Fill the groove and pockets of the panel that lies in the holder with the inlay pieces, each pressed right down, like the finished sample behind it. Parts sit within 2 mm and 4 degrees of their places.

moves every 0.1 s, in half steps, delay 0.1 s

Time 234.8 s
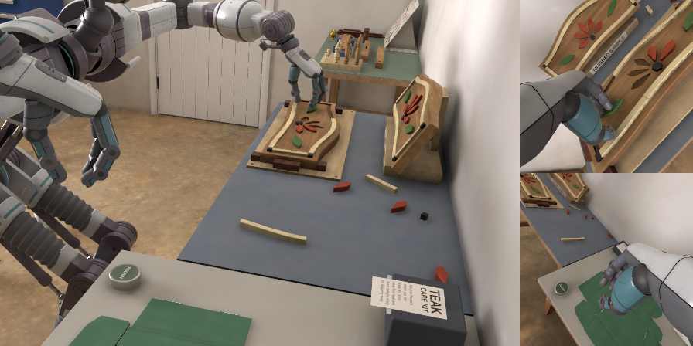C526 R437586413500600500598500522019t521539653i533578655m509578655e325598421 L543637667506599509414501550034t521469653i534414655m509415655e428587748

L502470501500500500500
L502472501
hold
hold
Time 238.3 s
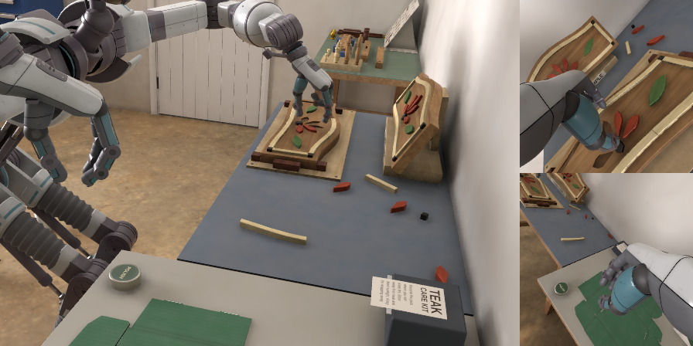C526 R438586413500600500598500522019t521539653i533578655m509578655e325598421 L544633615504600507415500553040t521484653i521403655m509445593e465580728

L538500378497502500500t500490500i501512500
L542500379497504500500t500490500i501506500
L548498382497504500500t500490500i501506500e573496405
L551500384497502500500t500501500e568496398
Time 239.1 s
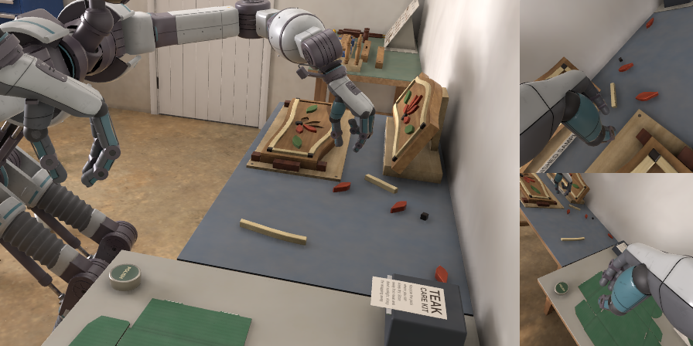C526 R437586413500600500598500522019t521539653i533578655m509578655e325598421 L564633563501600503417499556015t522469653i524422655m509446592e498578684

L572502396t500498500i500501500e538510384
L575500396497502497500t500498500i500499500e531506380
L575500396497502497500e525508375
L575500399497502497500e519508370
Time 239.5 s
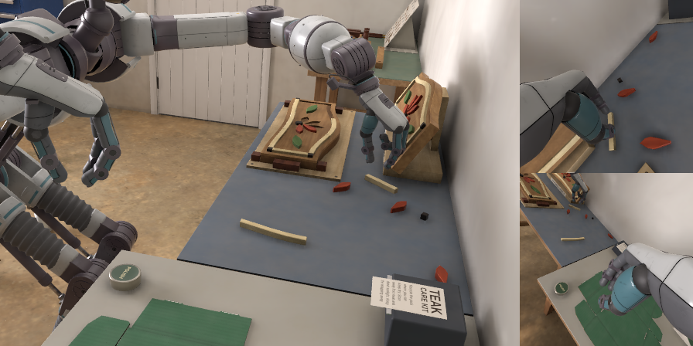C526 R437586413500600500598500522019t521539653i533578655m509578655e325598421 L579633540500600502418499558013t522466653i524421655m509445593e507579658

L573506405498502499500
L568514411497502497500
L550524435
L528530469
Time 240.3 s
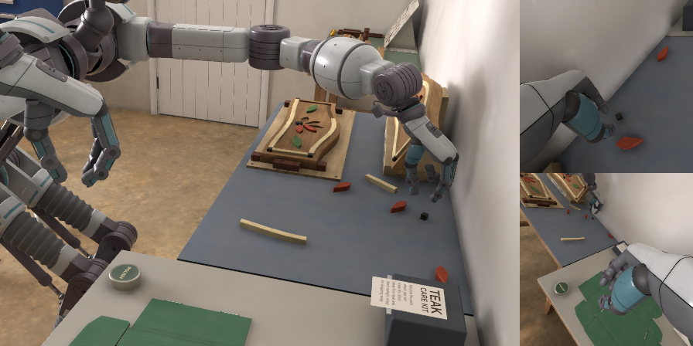C526 R437586414500600500598500522019t521539653i533578655m509578655e325598421 L598639514499600500419500559012t522465653i523419655m509445593e509586622

hold
L503510487
L505524468i500501500
L504534464t500499500i500502500
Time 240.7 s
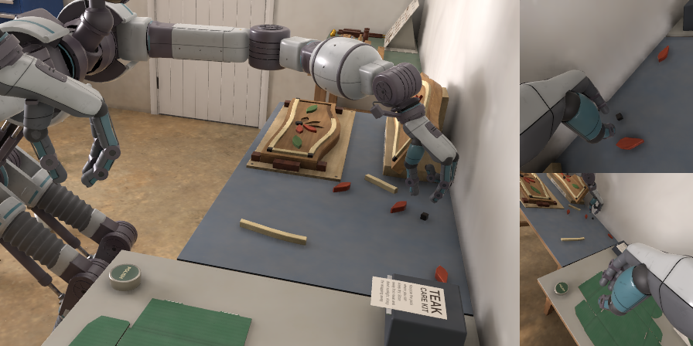C526 R437586413500600500598500522019t521539653i533578655m509578655e325598421 L598639513500600499419500559012t522465653i523419655m509445593e509586621

L502538478t500495499i500505499m500500498e498512475
L501536493t500498500i500501500m499500500
L502528501t500498499i500503499m500501500
L499518502500500500500t500501500i500499500m500500501
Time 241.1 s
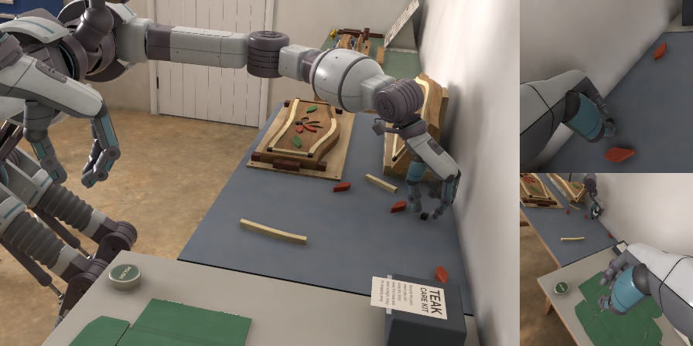C526 R437586413500600500598500522019t521539653i533578655m509578655e325598421 L599647508500600500419500559008t522462653i524423655m509445592e508589615

hold
hold
Lt500497499i500503499m500500498
Lm500501496
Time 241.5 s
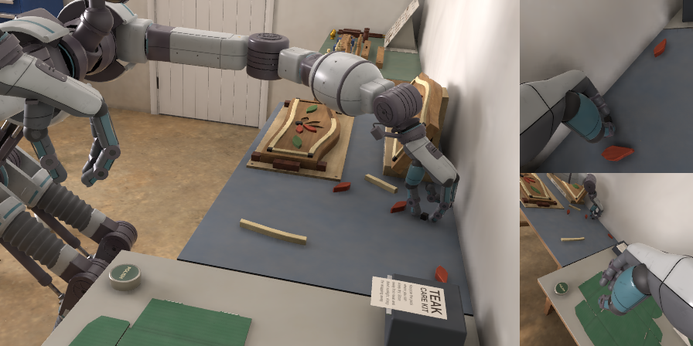C526 R437586413500600500598500522019t521539653i533578655m509578655e325598421 L599649508500600500419500559008t522462653i524422654m509446593e508591615

hold
Lm500500496
L500498500t500499500m500500496
Lm500500496
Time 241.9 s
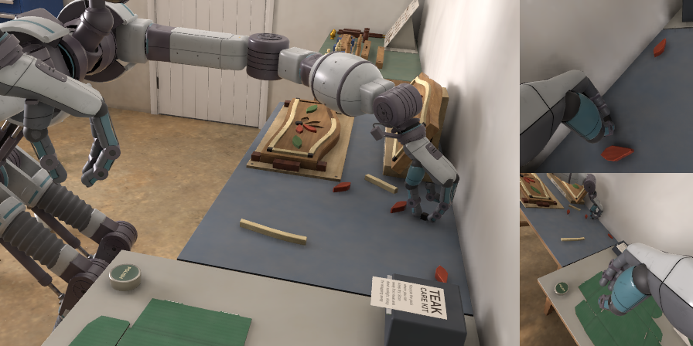C526 R437586413500600500598500522019t521539653i533578655m509578655e325598421 L599649508500600500419500559004t522460652i524425653m509446588e508591615

Lm500500496
Lm500499497
Lt499503501i499496501m500500508
Lt500499501i500499501
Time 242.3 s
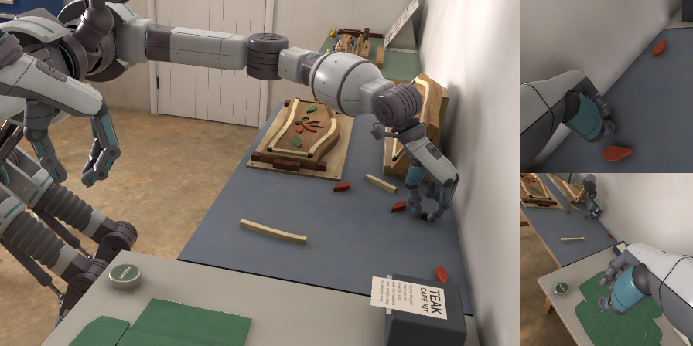C526 R437586413500600500598500522019t521539653i533578655m509578655e325598421 L599649508500600500419500559003t522459652i524425653m509445584e508591615

L500496500i500500501
L500490500t500497501
L500480500t499496500i500503500
L500472500t499496500i500504500
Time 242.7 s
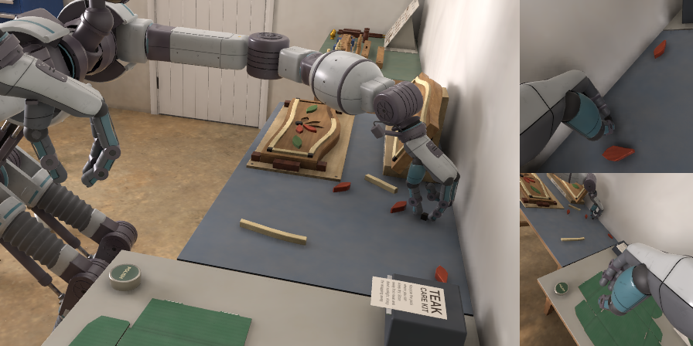C526 R437586413500600500598500522019t521539653i533578655m509578655e325598421 L599647508500600500419500559003t522458653i524424655m509446593e508590615

L500474500t499495500
L499488502t500496500i500504500
Lt500496500i500504500
L502502501t500496500i500504500
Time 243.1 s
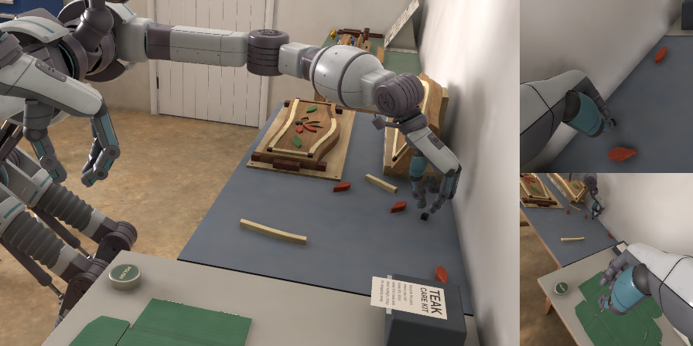C526 R437586413500600500598500522019t521539653i533578655m509578655e325598421 L598643508500600500419500559000t521453653i524429655m509446593e508588615

Lt500496500i500504500
Li500504500
L500498500t500499500
L500484500t500503500i500499500
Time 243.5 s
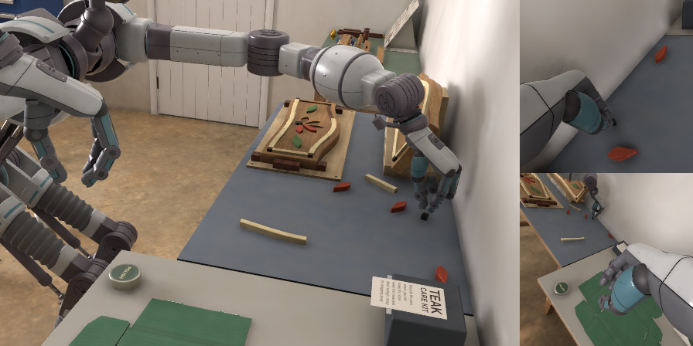C526 R437586413500600500598500522019t521539653i533578655m509578655e325598421 L599643508500600500419500559000t521450654i525432655m509446593e508588615

L499470502t500509500i499493500
L496460517500498500500t500513500i498487500
L495462532500496500500t500512500
L496486530500496500500
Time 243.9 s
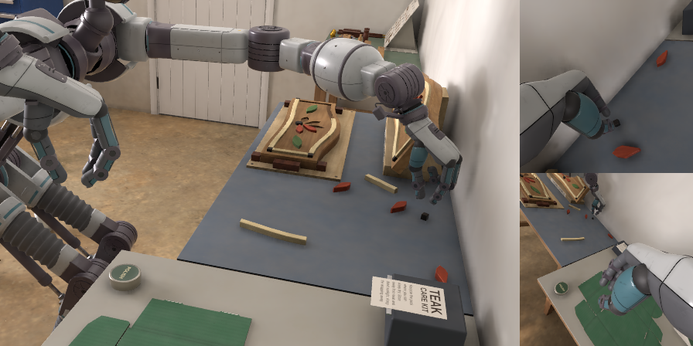C526 R437586413500600500598500522019t521539653i533578655m509578655e325598421 L598637510500600500419500558004t521460654i524424655m509446593e508586617

L497520513
L499526502499498502500
hold
L500498500500500500500
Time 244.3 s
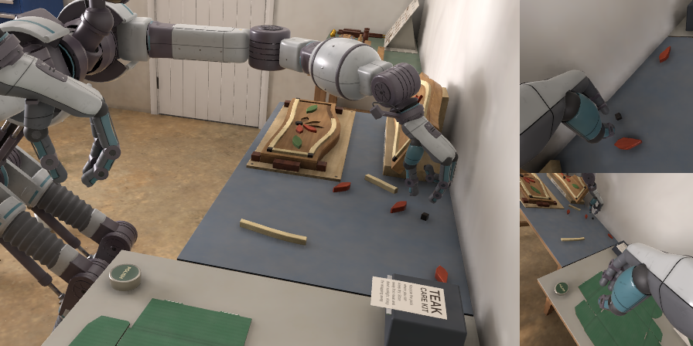C526 R438586413500600500598500522019t521539653i533578655m509578655e325598421 L598639513500600499418500557011t521465653i523420655m509446593e509586622

hold
L501500498
L504512483
L507526467t500498500i500501500
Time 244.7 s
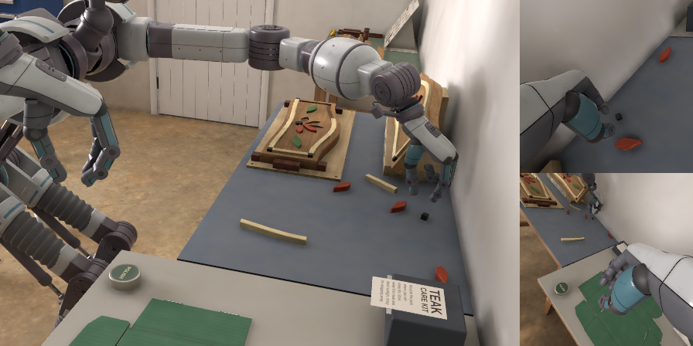C526 R437586414500600500598500522019t521539653i533578655m509578655e325598421 L598639513500600499418500557011t521465653i523420655m509446593e509586622

L506536471503502500500e493510461
L504538485
L503532497
L499528502
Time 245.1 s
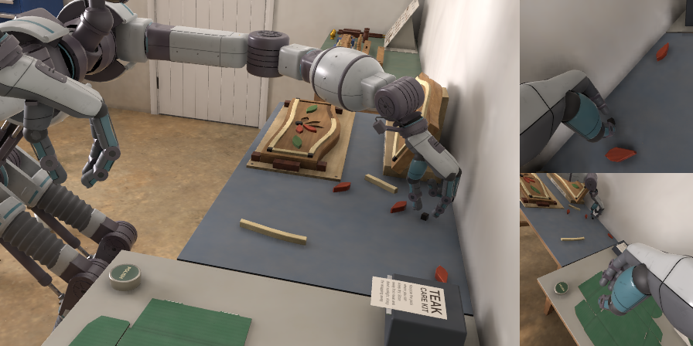C526 R437586413500600500598500522019t521539653i533578655m509578655e325597421 L599646508499600500418499557009t521463653i523421655m509446593e508589614

L500514500
hold
Lt500498500i500503500
Lt500494500i501506500
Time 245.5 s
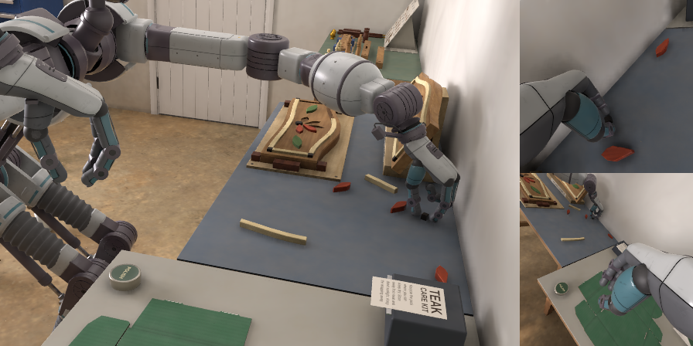C526 R437586413500600500598500522019t521539653i533578655m509578655e325597421 L599649508500600500418500557009t521463653i523421655m509446593e508591614

Li501507500
Lt500494500i501507500
Lt500495500i501507500
Lt500497499i501505498
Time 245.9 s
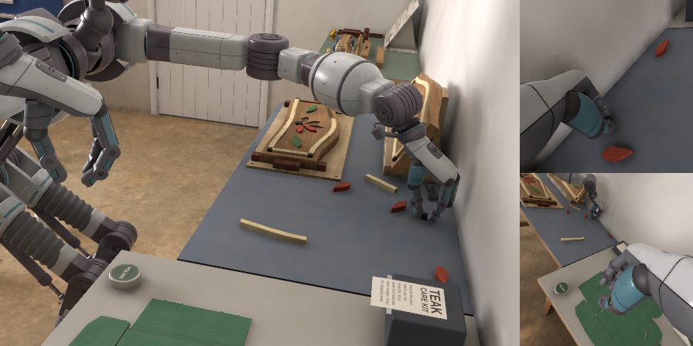C526 R437586413500600500598500522019t521539653i533578655m509578655e325597421 L599648508500600500418500557001t521458654i524426656m509446593e508591614

Lt500495498i501507497m500500497
L500502500t501495498m500501496
L500500500i501505498
L500498500m500500496
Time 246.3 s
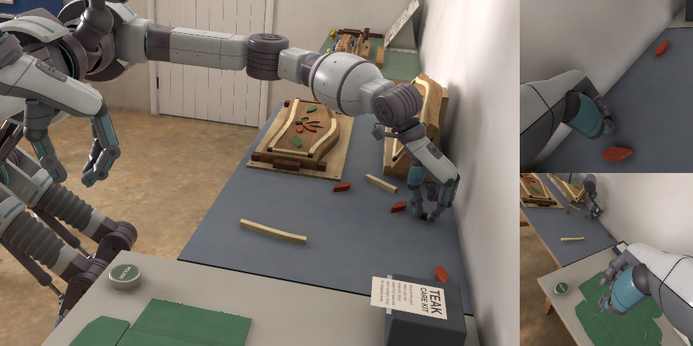C526 R437586413500600500598500522019t521539653i533578655m509578655e325597421 L599649508500600500418500557000t521458653i524428655m509446590e508591614

Lm500500496
hold
Lm500500497
hold
L500494500
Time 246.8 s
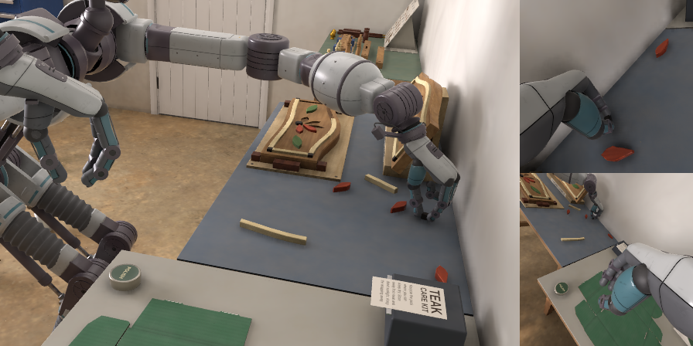C526 R437586413500600500598500522019t521539653i533578655m509578655e325597421 L599648508500600500418500557000t521457653i524427655m509446585e508591614

L500488500m500499498
L500478500
L499468502
L491446514500498500500
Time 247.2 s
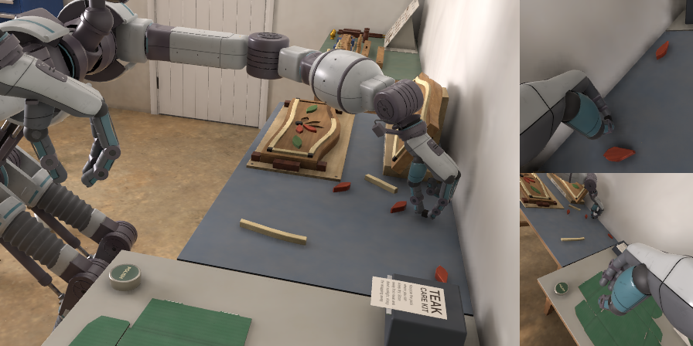C526 R437586413500600500598500522019t521539653i533578655m509578655e325597421 L599646508500600500418500557000t521457653i524427655m509445583e508589614

L485430531e505456551
L468442564500496500500e508460594
L452470593499494502500e507474627
L445492611499494502500e500486642
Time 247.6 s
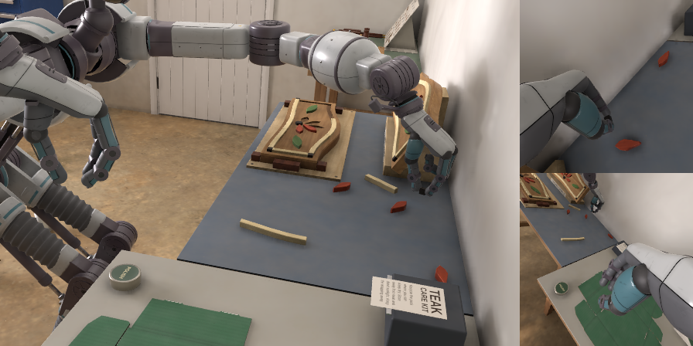C526 R437586413500600500598500522019t521539653i533578655m509578655e325598421 L595634515501600500417500556001t521457653i524427655m509445583e509582626

L443500614500494503500e491490637
L443502611500492503500e483496631
L444500609500492503500e477494623
L444502612502492504500e469492620
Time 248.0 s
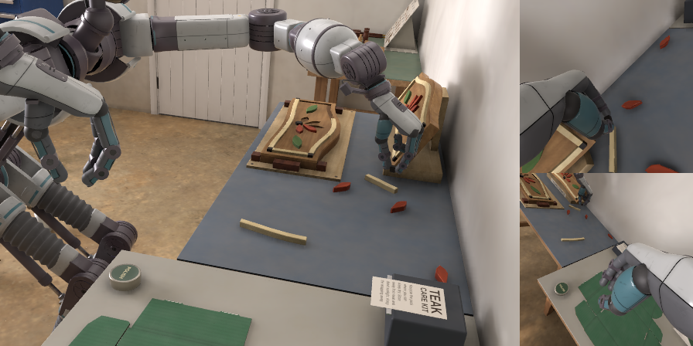C526 R437586414500600500598500522019t521539653i533578655m509578655e325598421 L583632539501600500414501551001t521457653i524427655m509445583e507580656

L446502613502492504500e465496611
L450504614502490504500e460498609
L454502615500490503500e455500605
L458502618499490504500e449500603
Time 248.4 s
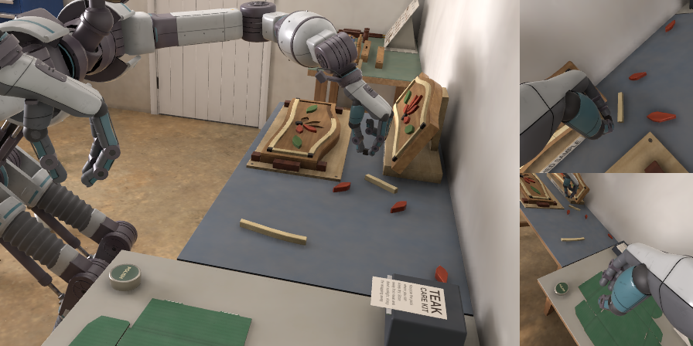C526 R437586413500600500598500522019t521539653i533578655m509578655e325598421 L571632563501600500411501545001t521457653i524427655m509445583e500579681

L463502620500490503500e443502601
L469500622500490503500e438504597
L472502622502490504500e436504590
L478502624502492504500e432506586
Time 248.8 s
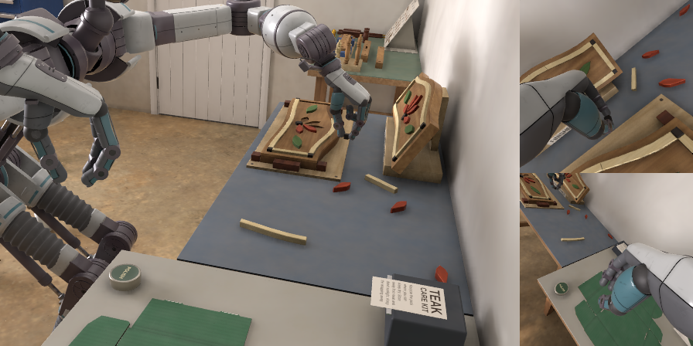C526 R437586413500600500598500522019t521539653i533578655m509578655e325598421 L563632588501600499408501539001t521457653i524427655m509445583e487579704

L484500624502492501500e428504581
L488502625502490501500e424510580
L491500625500490503500e426510571
Re501502496 L497500624500490503500e425506563
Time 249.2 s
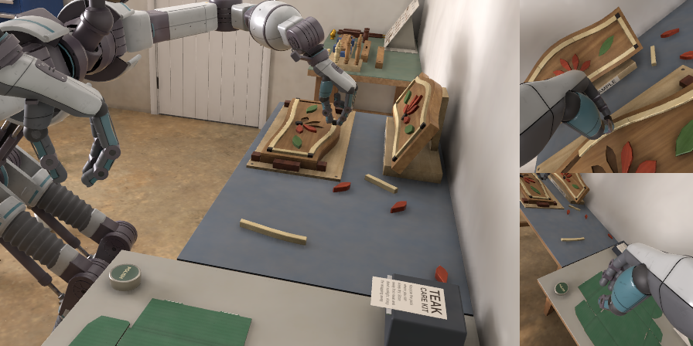C526 R437586413500600500598500522019t521539653i533578655m509578655e325597421 L559632615500600500405501532001t521457653i524427655m509445583e471581722

L502500623502492501500e429508555
L507498624500492500500e432506548
L508506626502492501500e437510542
L516498622500492500500t502495499e444504534
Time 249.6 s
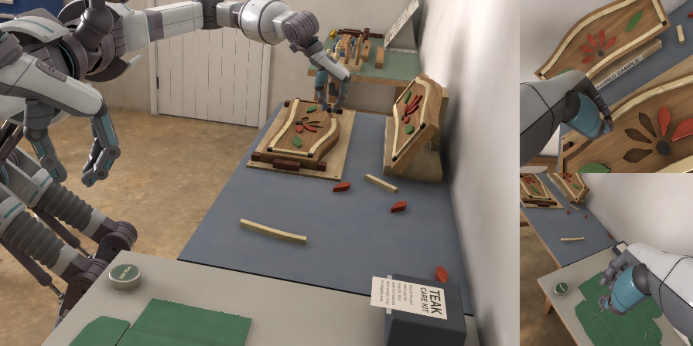C526 R437586413500600500598500522019t521539653i533578655m509578655e325598421 L559633642500600499403500526001t521457653i524427655m509445583e455583735

L520500620500492500500
L520506615502492501500
L519510603502494501500
L514514571
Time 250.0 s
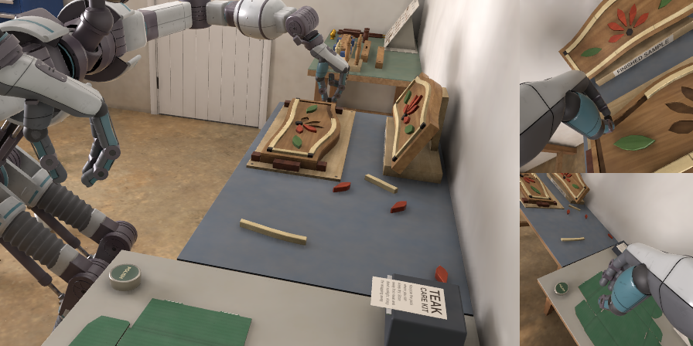C526 R437586413500600500598500522019t521539653i533578655m509578655e325598421 L563633668499600499402499520001t522457653i524428655m509445583e444584741

L507516539
L501512514
L502504504501498498500
hold
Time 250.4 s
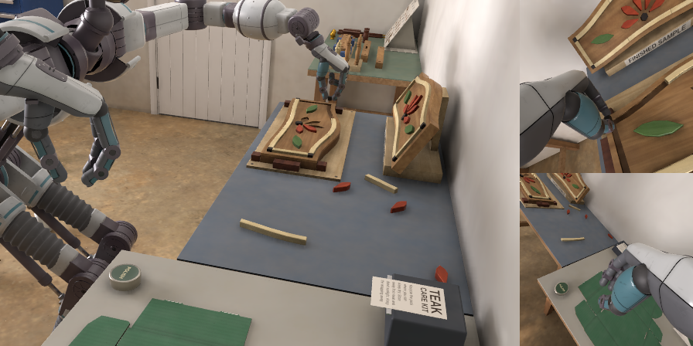C526 R437586413500600500598500522019t521539653i533578655m509578655e325598421 L565636679499600499402499519001t522457653i524428655m509445583e440586743

L500500500
hold
hold
L500508500503502500500
L500514500
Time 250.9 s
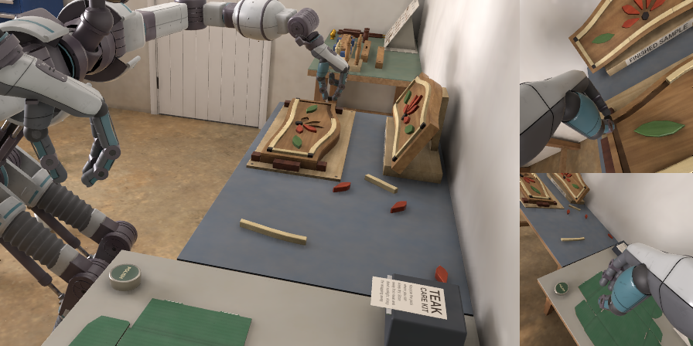C526 R437586413500600500598500522019t521539653i533578655m509578655e325598421 L565636679499600500402500519001t522457653i524428655m509445583e440586743

L500514500503502500500
L500510500
hold
L500502500
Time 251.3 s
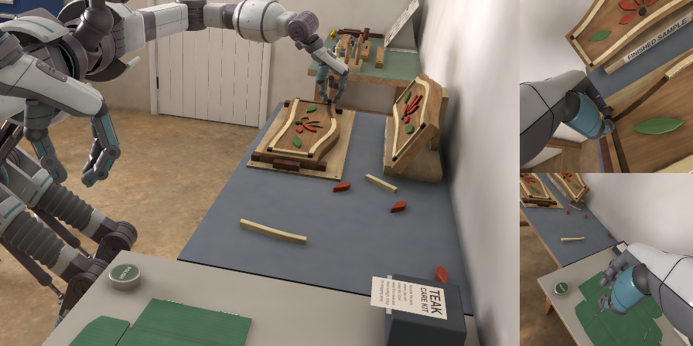C526 R437586413500600500598500522019t521539653i533578655m509578655e325598421 L565639679500600502402499520001t522457653i524428655m509445583e441586743

hold
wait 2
Lt500497499i500502499
Lt501500500i500501500
Lt500501500i500499500
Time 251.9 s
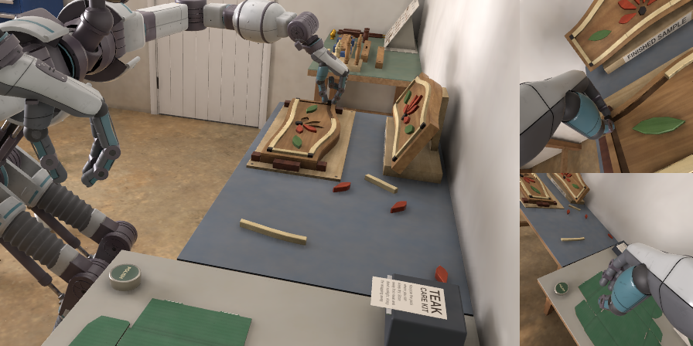C526 R437586413500600500598500522019t521539653i533578655m509578655e325598421 L565639679500600502402499520001t522458653i524427655m509445583e441586743

Lt500501500
Lt500501500i500499500
Lt500501500i500499500
Lt500504500i500496500
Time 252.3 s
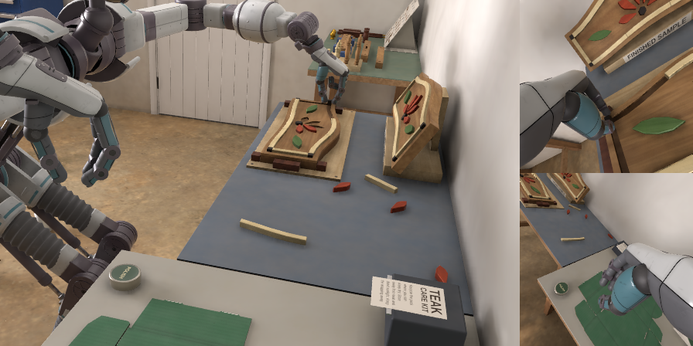C526 R437586413500600500598500522019t521539653i533578655m509578655e325598421 L565639679500600502402499520003t522459654i524426655m509445583e441586743

Lt500503500
Lm500500503
Li499499500m500502505
L501500498m500502505
